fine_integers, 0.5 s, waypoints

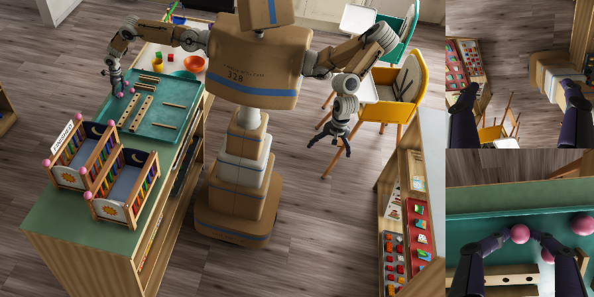R -19 -728 22, 0 0 -100, -100 7 0, 28, tips 0 -22 146, 0 22 147. L 324 373 334, 0 0 -100, 0 -100 0, 126, tips 0 75 146, 0 -74 147. Base. Camera 1366 210 1439, -63 -16 -76, -28 96 4
-1899,-72789,2227,-21406,22982,-1,2756,0,-2191,14596,0,2225,14660,32399,37309,33365,-31412,-9,28,12610,0,7452,14603,0,-7406,14655,0,0,0

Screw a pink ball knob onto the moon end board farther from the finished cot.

-1870,-72804,2592,-21413,22987,17,1053,0,-591,13996,0,-175,13660,32392,37323,33875,-31408,-9,25,12610,0,7452,14603,0,-7406,14655,-25,-6,-1
